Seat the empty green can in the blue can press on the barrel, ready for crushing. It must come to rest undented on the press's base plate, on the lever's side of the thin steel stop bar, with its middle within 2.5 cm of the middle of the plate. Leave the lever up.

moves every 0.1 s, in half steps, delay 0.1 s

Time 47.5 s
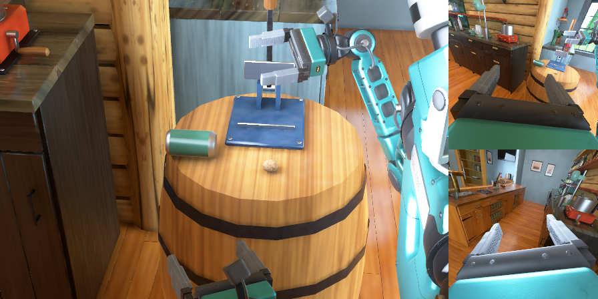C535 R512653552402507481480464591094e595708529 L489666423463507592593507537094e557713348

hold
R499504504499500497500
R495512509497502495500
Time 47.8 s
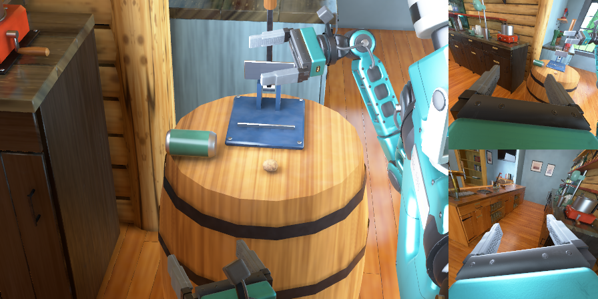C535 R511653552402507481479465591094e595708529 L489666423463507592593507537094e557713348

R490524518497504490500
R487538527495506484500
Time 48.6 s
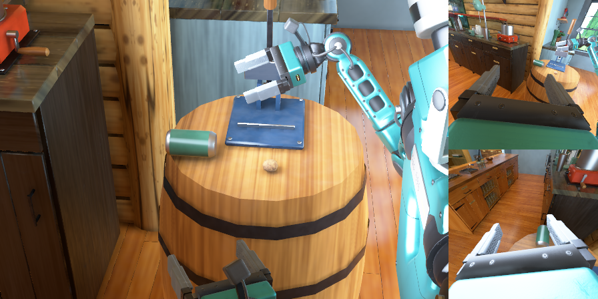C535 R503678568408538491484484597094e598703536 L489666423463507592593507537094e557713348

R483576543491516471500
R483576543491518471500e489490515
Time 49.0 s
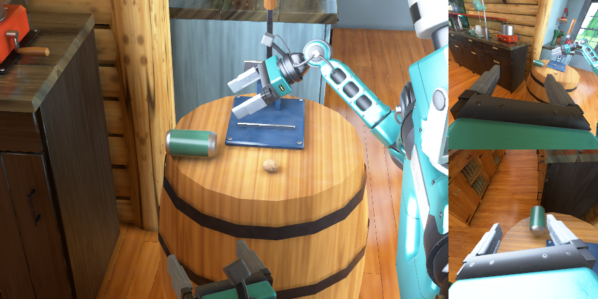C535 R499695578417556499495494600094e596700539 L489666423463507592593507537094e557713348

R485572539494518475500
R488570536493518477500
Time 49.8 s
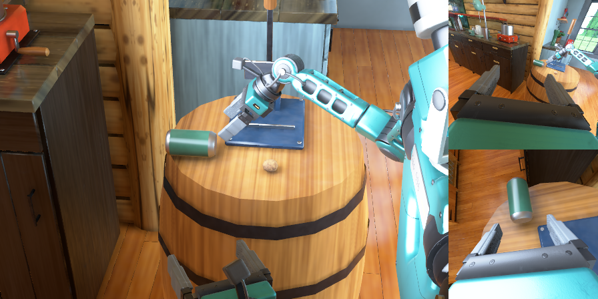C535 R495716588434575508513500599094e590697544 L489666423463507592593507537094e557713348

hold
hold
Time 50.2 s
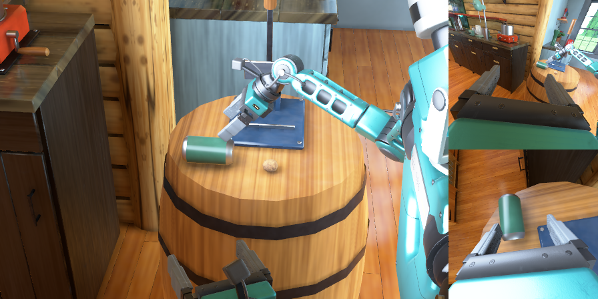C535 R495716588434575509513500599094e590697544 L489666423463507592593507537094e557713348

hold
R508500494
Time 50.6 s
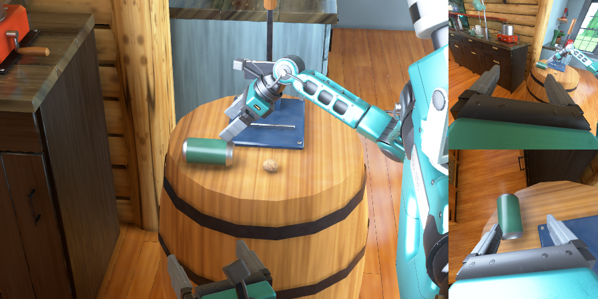C535 R497716587434575509513500599094e592697543 L489666423463507592593507537094e557713348

R540502463e537520472
R517522470500498500500e517520474
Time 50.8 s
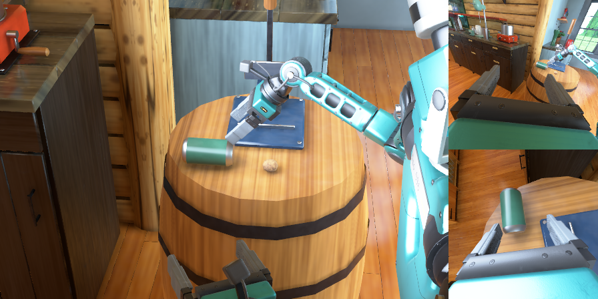C535 R502715583434574509513500599094e597699540 L489666423463507592593507537094e557713348

R485544482
R466550495
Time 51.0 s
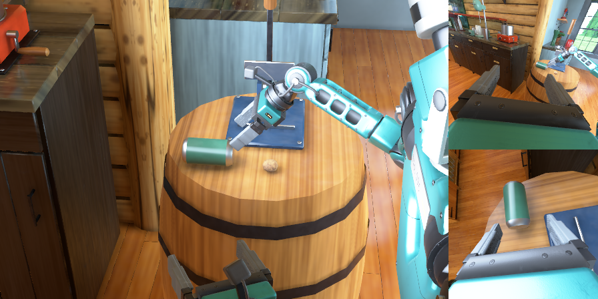C535 R501720580434575508512500599094e596701538 L489666423463507592593507537094e557713348

R463544502501500498492
R470536502
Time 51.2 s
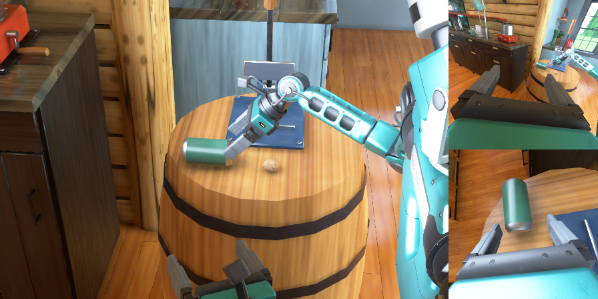C535 R497725581434575508512500599094e593702538 L489666423463507592593507537094e557713348

R474528502500500500480
R483518501
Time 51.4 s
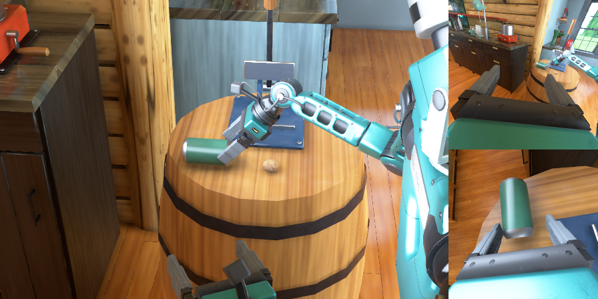C535 R494729581434575508512500599081e591702538 L489666423463507592593507537094e557713348

R491510501
hold
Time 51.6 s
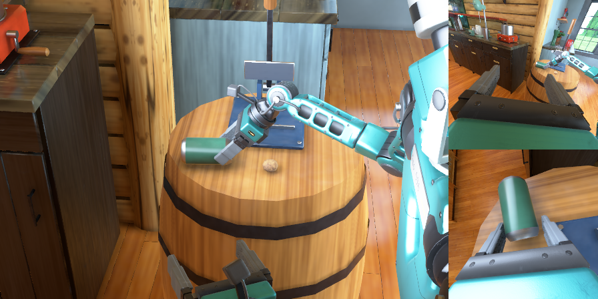C535 R492730581434575508512500599074e590702538 L489666423463507592593507537094e557713348

hold
R498500499500500500487
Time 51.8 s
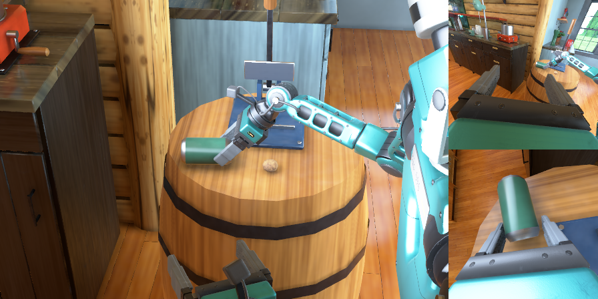C535 R492730581434575508512500599074e590702538 L489666423463507592593507537094e557713348

hold
hold
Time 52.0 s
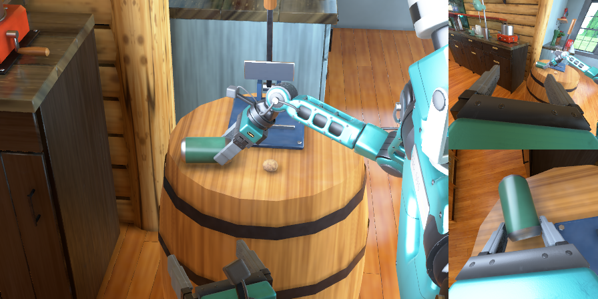C535 R492730581434575508512500599064e590702538 L489666423463507592593507537094e557713348

hold
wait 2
R501490503
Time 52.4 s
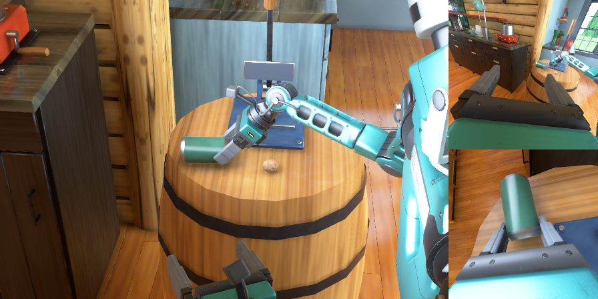C535 R492730581434575508512500599063e590702538 L489666423463507592593507537094e557713348

R503478503
R513460511
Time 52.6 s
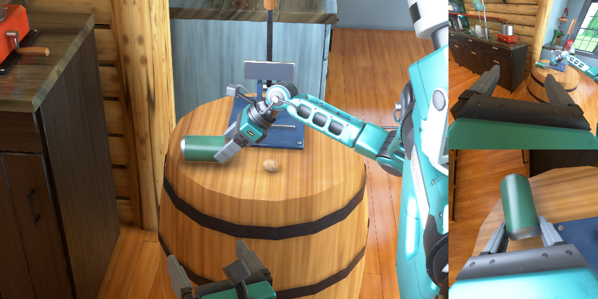C535 R493728581434575508512500599063e590702539 L489666423463507592593507537094e557713348

R526450522e510486514
R545452536
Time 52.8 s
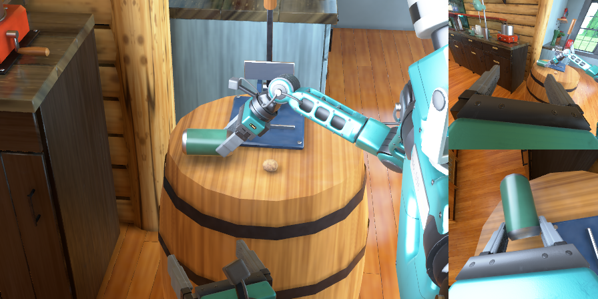C535 R495722584434575508512500599063e591700540 L489666423463507592593507537094e557713348

R561460550
R571472560
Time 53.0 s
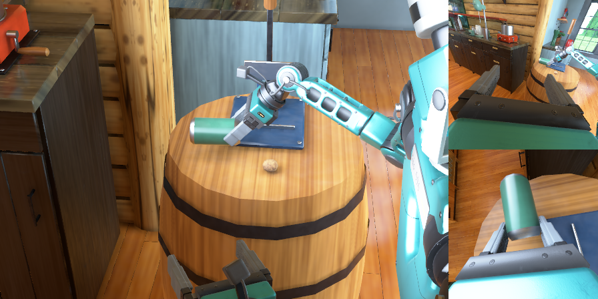C535 R502717589434575508512500599063e595698542 L489666423463507592593507537094e557713348

R574486563500498500500
R576496564
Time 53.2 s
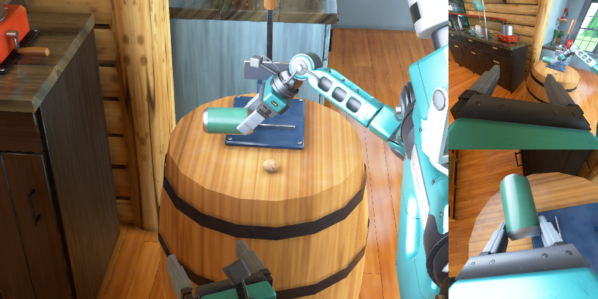C535 R510716596434575508511500599063e598696543 L489666423463507592593507537094e557713348

R576500562e520490505
R571506558
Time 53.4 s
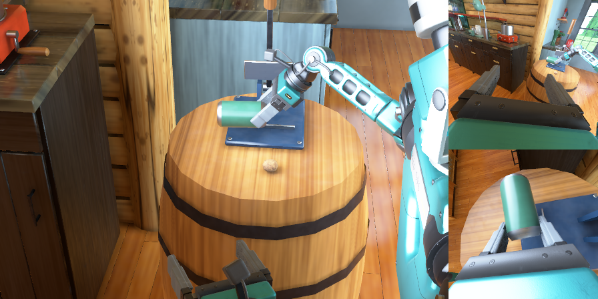C535 R519716603434575507511500599063e600694544 L489666423463507592593507537094e557713348

R564510553
R554510546
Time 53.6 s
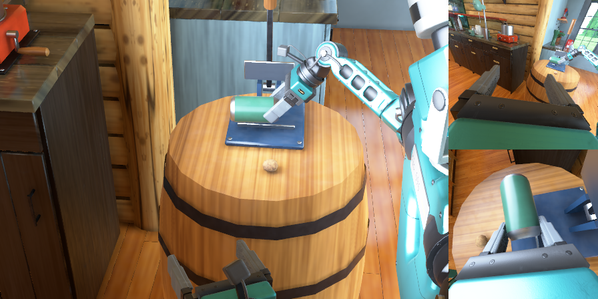C535 R526717609434575507511500599063e602693545 L489666423463507592593507537094e557713348

R543510536
R526506524
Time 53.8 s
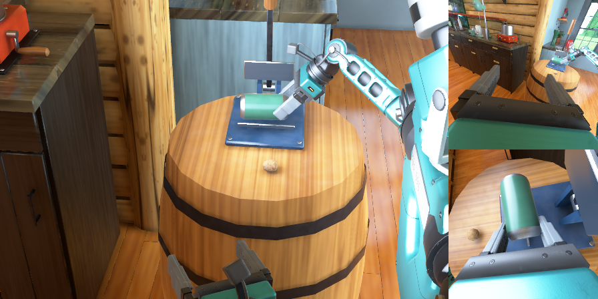C535 R531718613434575507511500599063e603692546 L489666423463507592593507537094e557713348

R514504513
R508502507
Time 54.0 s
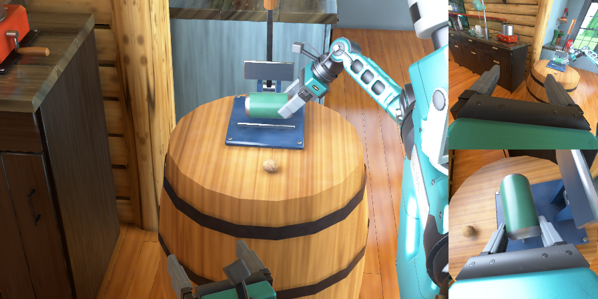C535 R533718614434575507511500599063e603691546 L489666423463507592593507537094e557713348

R504502501
hold
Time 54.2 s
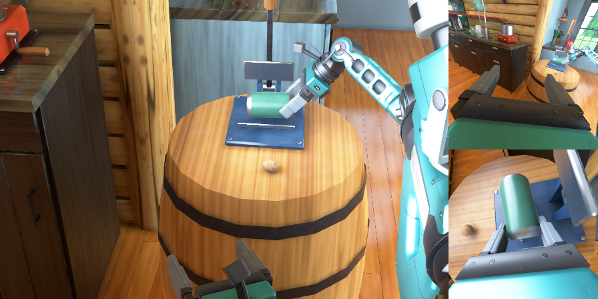C535 R533718615434575508511500599063e603691546 L489666423463507592593507537094e557713348

hold
R500506506500502500500
R500514513500506500500
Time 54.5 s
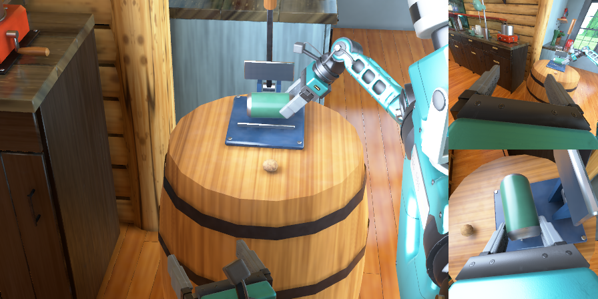C535 R533718615434575508511500599063e603691546 L489666423463507592593507537094e557713348

R501520517500508500500
R502524520500508500500
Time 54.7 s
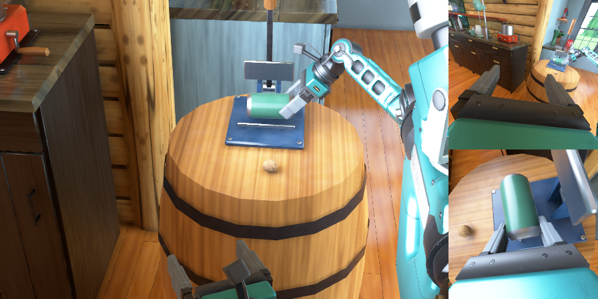C535 R533720616434575509514500599063e602691546 L489666423463507592593507537094e557713348

R501524515500506500500
R501522511
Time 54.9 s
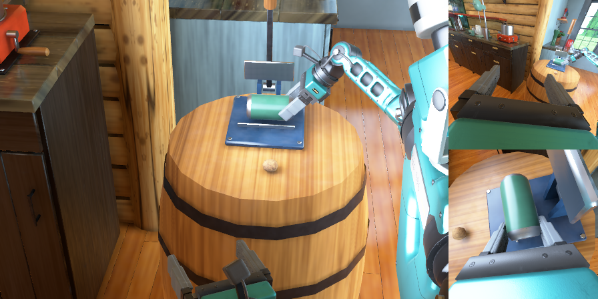C535 R534723619435575511517500599063e601691547 L489666423463507592593507537094e557713348

R500514506
R499508502
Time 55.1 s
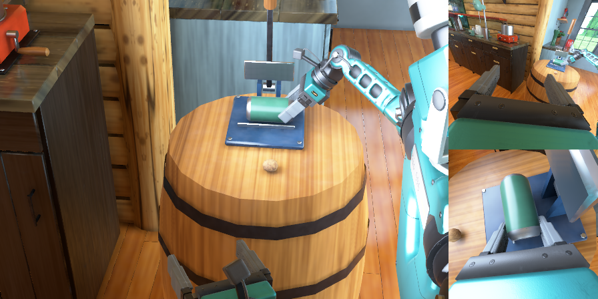C535 R534725619435575511517500598063e601691547 L489666423463507592593507537094e557713348

R500504500
hold
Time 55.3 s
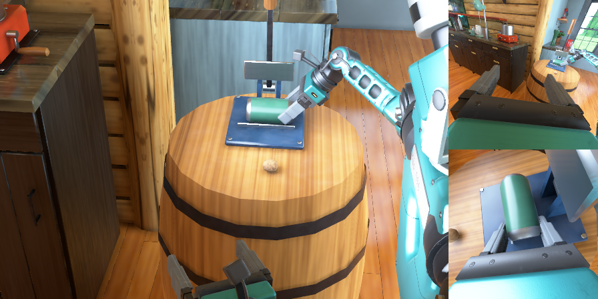C535 R534726620435575511517500599063e601691547 L489666423463507592593507537094e557713348

hold
R500502500500500500512
hold
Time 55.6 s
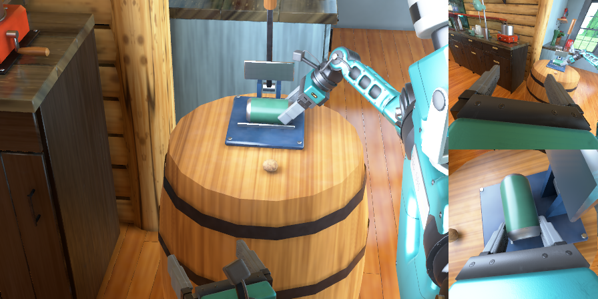C535 R534726620435575512517500599063e601691547 L489666423463507592593507537094e557713348

hold
hold
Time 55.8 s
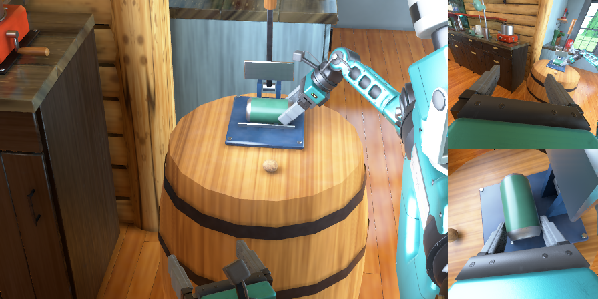C535 R534726620435575511517500599075e601691547 L489666423463507592593507537094e557713348

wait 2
R502496501
R507492498
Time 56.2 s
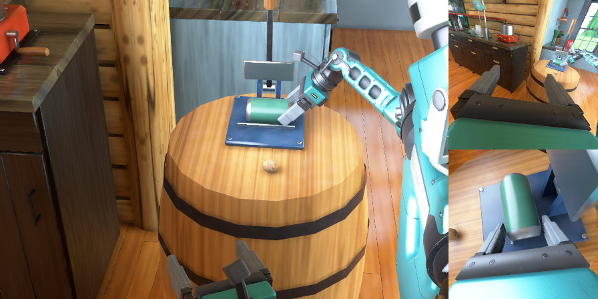C535 R534726620435575511517500599075e601691547 L489666423463507592593507537094e557713348

R516484497
R525476494
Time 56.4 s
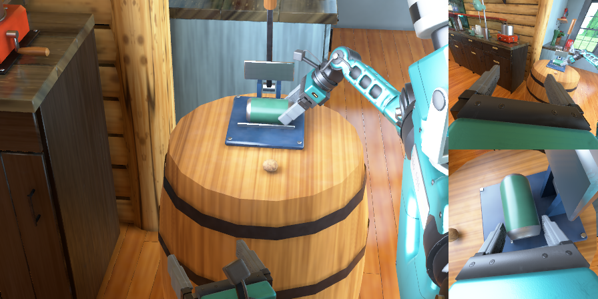C535 R535725619435575512517500599075e602691546 L489666423463507592593507537094e557713348

R537464489499500502519e523504487
R549456485500500506500
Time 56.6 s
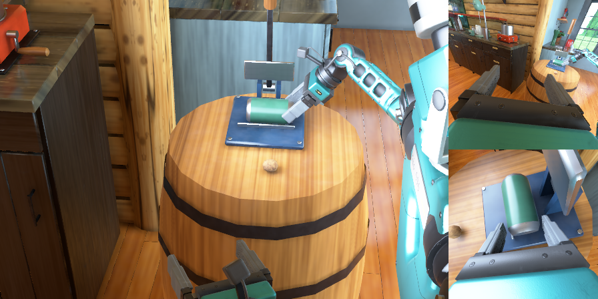C535 R538722619435575512517500599075e605691545 L489666423463507592593507537094e557713348

R555452481501500511500
R561450476502500513500
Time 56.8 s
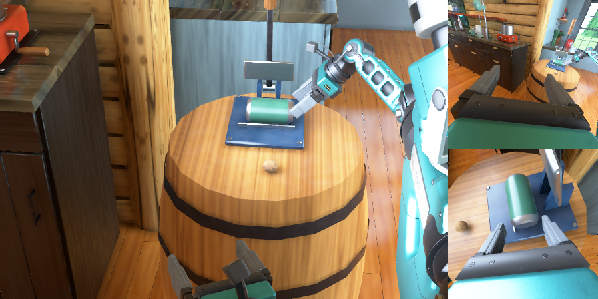C535 R544716617432573512517500598080e609692542 L489666423463507592593507537094e557713348

R559454476502500513500
R549462479500500513500
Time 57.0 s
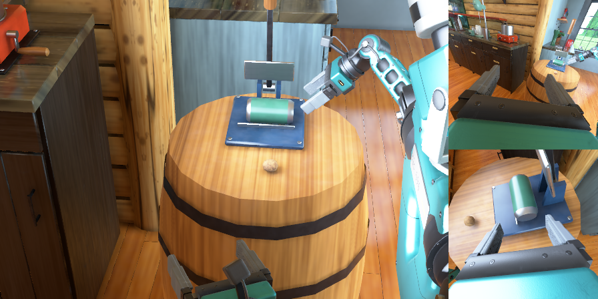C535 R551711614429569513518500598094e613694539 L489666423463507592593507537094e558713348

R535472484499500508500
R523484489501498504500
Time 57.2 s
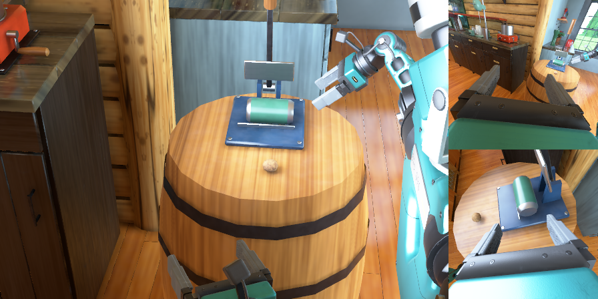C535 R556707612426566513518501598094e616694537 L489666423463507592593507537094e558713348

R513492494
hold
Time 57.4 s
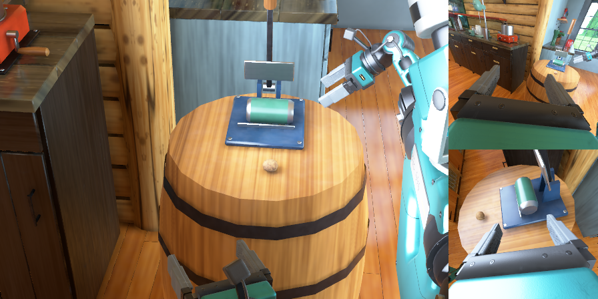C535 R558706611425565513517500598094e617694536 L489666423463507592593507537094e558713348

R500500500
hold
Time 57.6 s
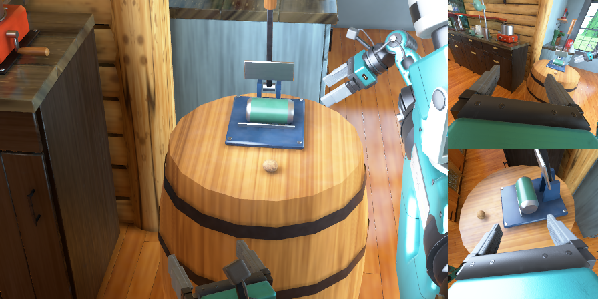C535 R558705610425565513517500599094e617694536 L489666423463507592593507537094e558713348

hold
hold
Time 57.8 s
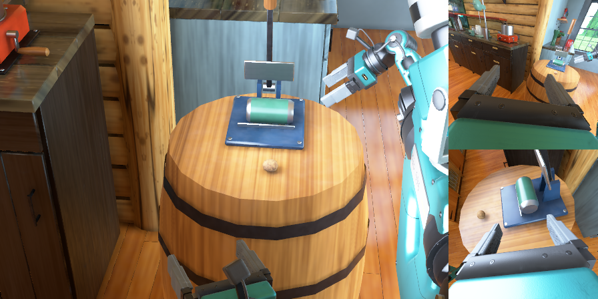C535 R558705610425565513517501599094e617694536 L489666423463507592593507537094e558713348

hold
hold
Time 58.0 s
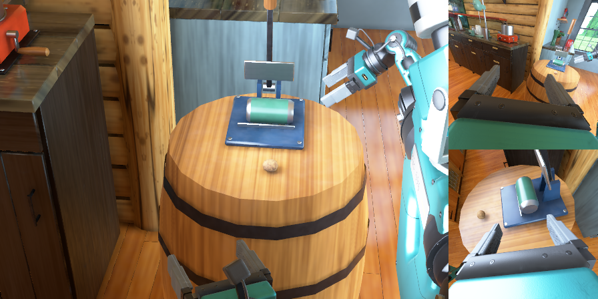C535 R558705610425565513517501599094e617694536 L489666423463507592593507537094e558713348

hold
hold
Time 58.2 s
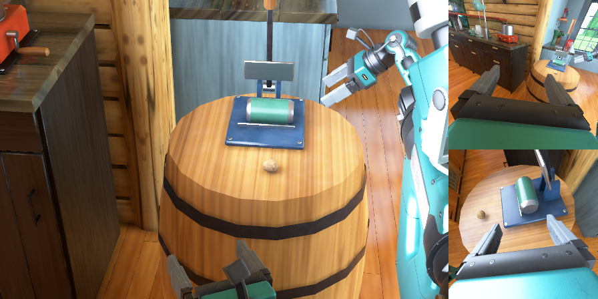C535 R558705610425565513517501599094e617694536 L489666423463507592593507537094e558713348

done
